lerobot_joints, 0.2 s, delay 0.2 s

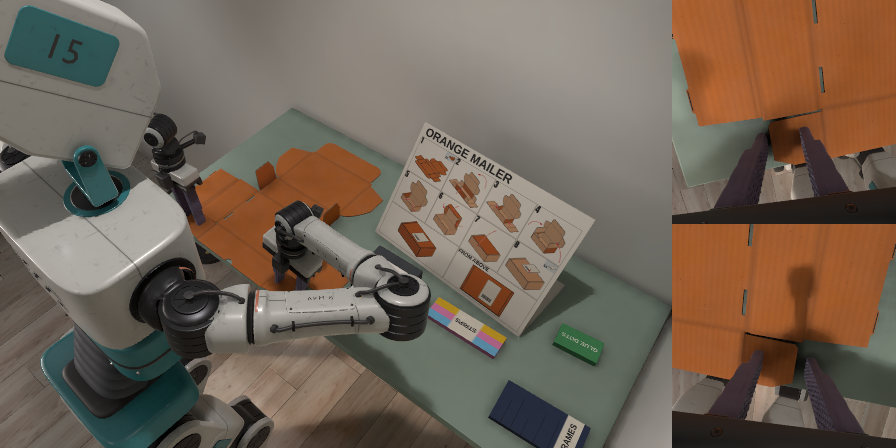R joints 85 45 -103 127 -101 70 -99, 333 -120 18, 0 15 -99, 3 -99 -15, 52. L joints 102 63 -123 132 82 -61 69, 323 217 17, 1 -15 -99, 3 -99 15, 40. Torso joints 334. Base. Camera -126 -687 1062, 48 44 -76, 67 -74 -1
{"right_j1.pos": 85.3, "right_j2.pos": 45.2, "right_j3.pos": -103.3, "right_j4.pos": 126.9, "right_j5.pos": -101.4, "right_j6.pos": 70.3, "right_j7.pos": -98.7, "right_grip.pos": 40, "left_j1.pos": 102.0, "left_j2.pos": 63.2, "left_j3.pos": -123.3, "left_j4.pos": 131.6, "left_j5.pos": 82.0, "left_j6.pos": -61.5, "left_j7.pos": 69.2, "left_grip.pos": 31, "t1.pos": 334.1, "forward.pos": 0.0, "left.pos": 0.0, "turn_left.pos": 0.0}

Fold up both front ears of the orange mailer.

{"right_j1.pos": 89.9, "right_j2.pos": 40.6, "right_j3.pos": -100.5, "right_j4.pos": 127.0, "right_j5.pos": -95.6, "right_j6.pos": 72.2, "right_j7.pos": -95.1, "right_grip.pos": 30, "left_j1.pos": 104.8, "left_j2.pos": 59.6, "left_j3.pos": -117.9, "left_j4.pos": 133.3, "left_j5.pos": 87.8, "left_j6.pos": -65.2, "left_j7.pos": 73.3, "left_grip.pos": 37, "t1.pos": 332.5, "forward.pos": 0.0, "left.pos": 0.0, "turn_left.pos": 0.0}
